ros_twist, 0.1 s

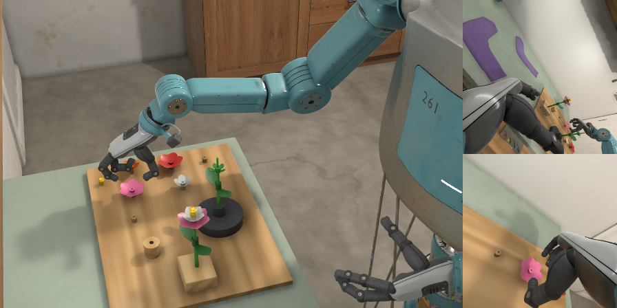R 555 -425 55, 2 5 -100, 92 -39 0, 34, tips 15 13 110, 15 80 111, 6 43 74. L 303 54 180, 31 -95 2, -88 -27 40, 96, tips 15 12 123, 21 -106 124, 4 -106 125. Camera 787 598 924, -33 -72 -62, -90 43 -1

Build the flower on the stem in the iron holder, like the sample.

right_twist: {linear: {x: 0.001, y: 0.000, z: -0.046}, angular: {x: 0.00, y: 0.00, z: 0.00}}
right_gripper: {position: 0.034}
right_thumb: {thumb_x: 0.000, thumb_y: 0.000, thumb_z: 0.000}
right_index: {index_x: 0.000, index_y: 0.000, index_z: 0.000}
right_middle: {middle_x: 0.000, middle_y: 0.000, middle_z: 0.000}
left_twist: {linear: {x: 0.000, y: 0.000, z: 0.000}, angular: {x: 0.00, y: 0.00, z: 0.00}}
left_gripper: {position: 0.096}
left_thumb: {thumb_x: 0.000, thumb_y: 0.000, thumb_z: 0.000}
left_index: {index_x: 0.000, index_y: 0.000, index_z: 0.000}
left_middle: {middle_x: 0.000, middle_y: 0.000, middle_z: 0.000}
